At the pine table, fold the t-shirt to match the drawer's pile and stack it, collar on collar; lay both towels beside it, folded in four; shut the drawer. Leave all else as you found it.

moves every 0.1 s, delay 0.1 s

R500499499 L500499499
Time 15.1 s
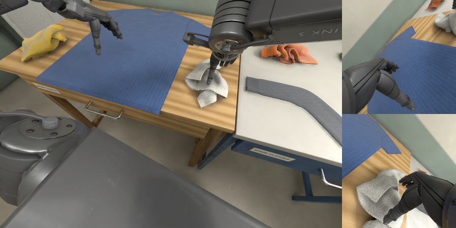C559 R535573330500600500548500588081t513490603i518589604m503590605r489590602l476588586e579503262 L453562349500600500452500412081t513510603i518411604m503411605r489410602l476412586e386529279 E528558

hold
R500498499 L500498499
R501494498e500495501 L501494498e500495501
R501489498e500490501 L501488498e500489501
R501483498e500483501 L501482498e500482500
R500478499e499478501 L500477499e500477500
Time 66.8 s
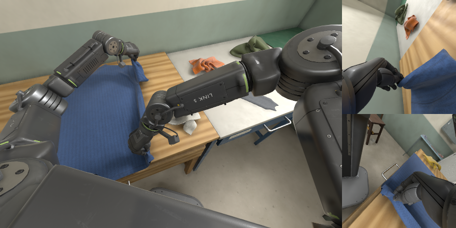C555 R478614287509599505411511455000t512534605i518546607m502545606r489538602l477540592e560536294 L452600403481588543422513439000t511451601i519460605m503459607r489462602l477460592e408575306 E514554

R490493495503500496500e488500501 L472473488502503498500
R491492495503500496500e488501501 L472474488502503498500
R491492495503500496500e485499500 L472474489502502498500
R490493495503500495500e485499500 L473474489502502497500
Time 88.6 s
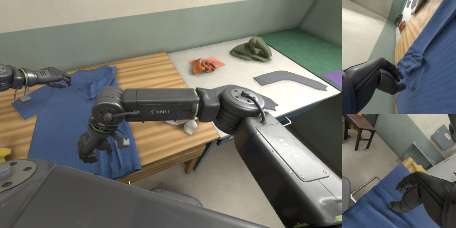C555 R447604280500600500411500454030t513518604i518560605m503561605r489561603l477562592e541566294 L384603359489589544420518443010t512472605i518450605m503449605r490449602l477447592e376544258 E514554

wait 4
L501499499
L501499500
hold
L501499500
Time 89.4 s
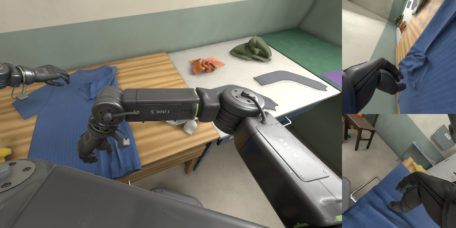C555 R447604280500600500411500454030t513518604i518560605m503561605r489561603l477562592e541566294 L384602360489589545420519443010t512472605i518450605m503449605r490449602l477447592e376544259 E514554

hold
hold
L513501509496500500500
L526503518492501500500
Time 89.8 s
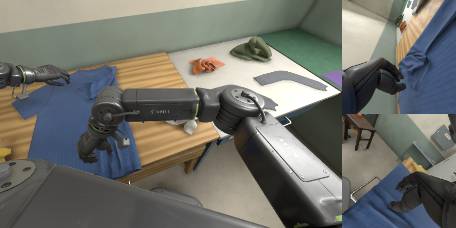C555 R447604280500600500411500454030t513518604i518560605m503561605r489561603l477562592e541566294 L384602360489589545420518443010t512472605i518450605m503449605r490449602l477447592e376544259 E514554

L535506526489501501500
L538506528488501501500
L538506528487500501500
L538505528487500501500
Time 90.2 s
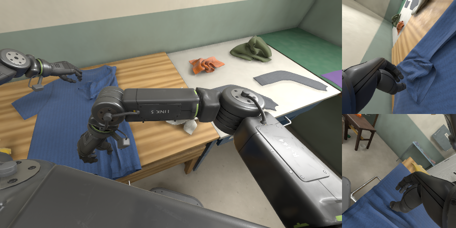C555 R447604280500600500411500454030t513518604i518560605m503561605r489561603l477562592e541566294 L395604368489594533419511443010t512472605i518450605m503449605r490449602l477447592e378549268 E514554

L538505529487500501500
L536507528488500501500
L528513521492500501500
L518520512
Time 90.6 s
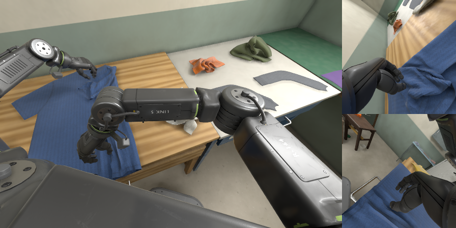C555 R447604280500600500411500454030t513518604i518560605m503561605r489561603l477562592e541566294 L406607377489597519418502442010t512472605i518450605m503449605r490449602l477447592e384561282 E514554

L509525505
L506528503
L504529503
L503528503
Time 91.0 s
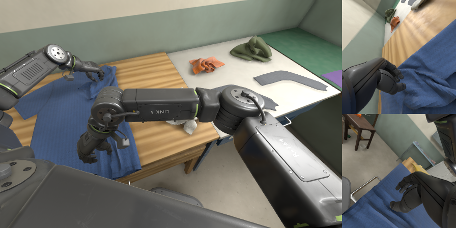C555 R447604280500600500411500454030t513518604i518560605m503561605r489561603l477562592e541566294 L410615380488598517418500442010t512472605i518450605m503449605r490449602l477447592e388566287 E514554

L495520499
L486510495
L479503492
L476500491
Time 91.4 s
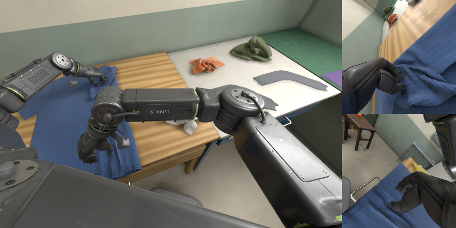C555 R447604280500600500411500454030t513518604i518560605m503561605r489561603l477562592e541566294 L407622380488598517418500442010t512472605i518450605m503449605r490449602l477447592e389568288 E514554

L475500490
L474500490
L474500491
L475500491
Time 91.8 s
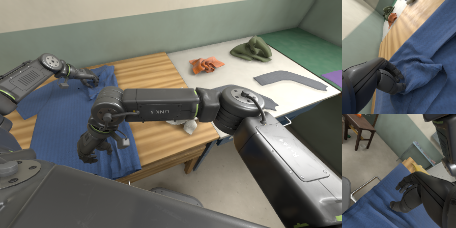C555 R447604280500600500411500454030t513518604i518560605m503561605r489561603l477562592e541566294 L399622377488598517418500442010t512472605i518450605m503449605r490449602l477447592e387567286 E514554

L475500491
L475500490
L475500490501500501500
L476499490502499502500
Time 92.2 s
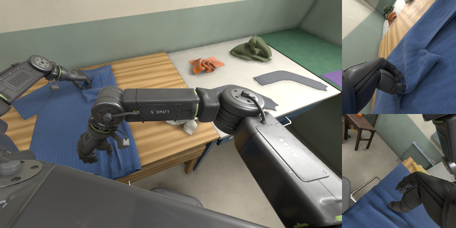C555 R447604280500600500411500454030t513518604i518560605m503561605r489561603l477562592e541566294 L390622375488598517418500442010t512472605i518450605m503449605r490449602l477447592e386567284 E514554

L476499490502498502500
L476499491502498502500
L476500491503498502500t500501500
L477500491503498503500
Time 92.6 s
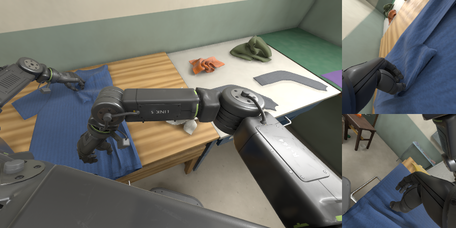C555 R447604280500600500411500454030t513518604i518560605m503561605r489561603l477562592e541566294 L382623372486597519419500441010t512472605i518450605m503449605r490449602l477447592e384565282 E514554

L476499491503498503500
L476499490503498503500t500502500
L476499490503498502500
L479498491503498502500
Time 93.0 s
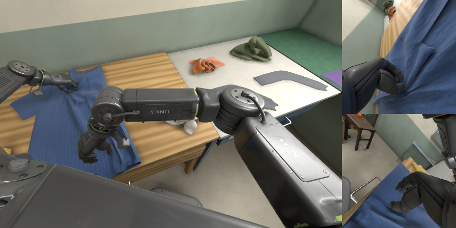C555 R447604280500600500411500454030t513518604i518560605m503561605r489561603l477562592e541566294 L374623370483596522421500439010t513472604i518450605m503449605r490449602l477447592e383564279 E514554

L491490496504498502500
L504479502506498503500
L513471506507498503500
L518468508507497503500
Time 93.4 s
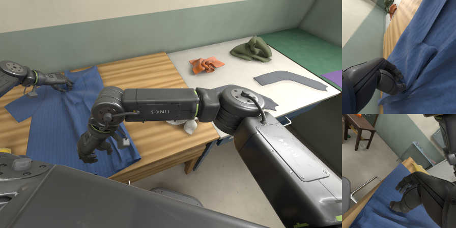C555 R447604280500600500411500454030t513518604i518560605m503561605r489561603l477562592e541566294 L371619370480594527422501437011t513473604i518450605m503449605r490449602l477447592e382561276 E514554

L520467509507497502500t500499500
L520467509507497502500
L519467509507498502500
L518469508507498502500
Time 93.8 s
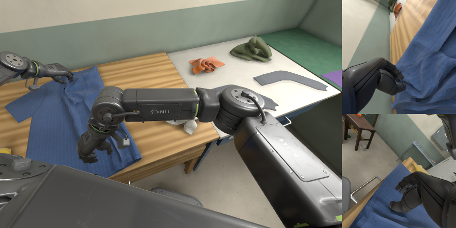C555 R447604280500600500411500454030t513518604i518560605m503561605r489561603l477562592e541566294 L377608373476591533424504435010t513472604i518450605m503449605r490449602l477447592e380555273 E514554

L514477505
hold
L504494500502500500500
L501498499501500500500
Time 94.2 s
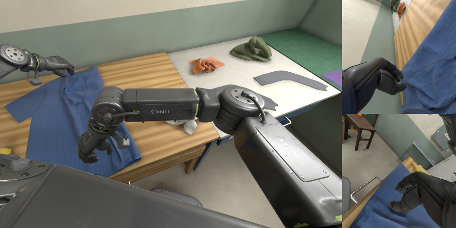C555 R447604280500600500411500454030t513518604i518560605m503561605r489561603l477562592e541566294 L381602375474589537425506434010t513472604i518450605m503449605r490449602l477447592e379552272 E514554

hold
hold
L494506498499504499500t500506500i500494500m500494500r500494500l500494500
L488513497497508498500t500510500i500490500m500491500r500492500l500492500
L483519496496511498500r500491500l500492500
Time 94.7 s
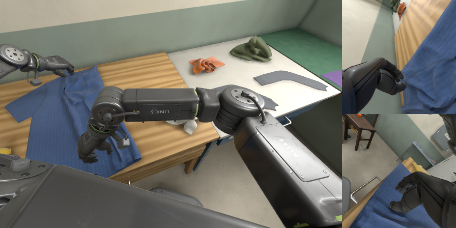C555 R447604280500600500411500454030t513518604i518560605m503561605r489561603l477562592e541566294 L380602375475589538425506435012t513473604i518449605m503448605r490448602l477446592e379552272 E514554

L481521496496513497500l500495500
L481521495497513497500
L482521495497513497500
L488520496
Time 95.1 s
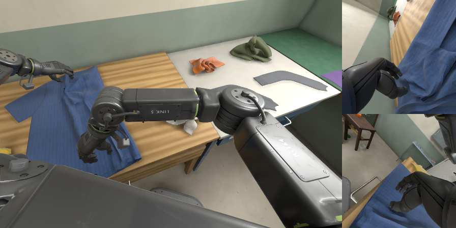C555 R447604280500600500411500454030t513518604i518560605m503561605r489561603l477562592e541566294 L374609374483591537417506445029t513482604i518440605m503440605r489439602l477438592e382560277 E514554

L495519497498505499500
L499517498
L501516497e505507505
L501516498e505505504
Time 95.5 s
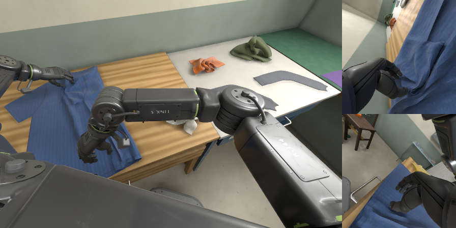C555 R447604280500600500411500454030t513518604i518560605m503561605r489561603l477562592e541566294 L371616374488593536413507452029t513482604i518440605m503440605r489439602l477437592e385566282 E514554

L501515498
L501511498
hold
hold
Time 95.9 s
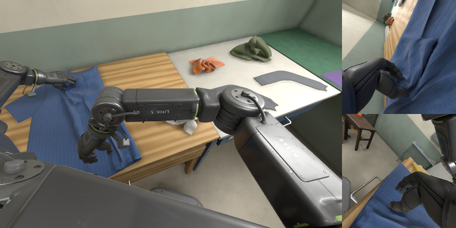C555 R447604280500600500411500454030t513518604i518560605m503561605r489561603l477562592e541566294 L371621374488593536413507452029t513482604i518440605m503440605r489439602l477437592e386567283 E514554

hold
hold
Lt500495500i500504500m500505500r500505500l500505500
hold
Lt500495500i500504500m500505500r500505500
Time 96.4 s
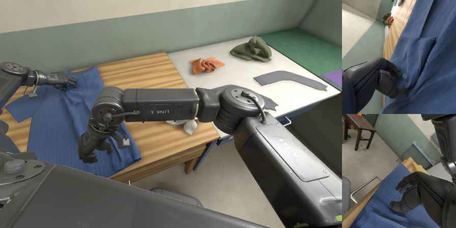C555 R447604280500600500411500454030t513518604i518560605m503561605r489561603l477562592e541566294 L371622374487593536413507452025t513480604i518441605m503442605r489441602l477440592e386568283 E514554

Lt500496500i500504500m500505500r500506500l500505500
Lt500497500i500504500m500505500r500505500l500505500
Lt500497500i500504500m500505500r500506500l500505500
Lt500496500i500505500m500506500r500506500l500505500
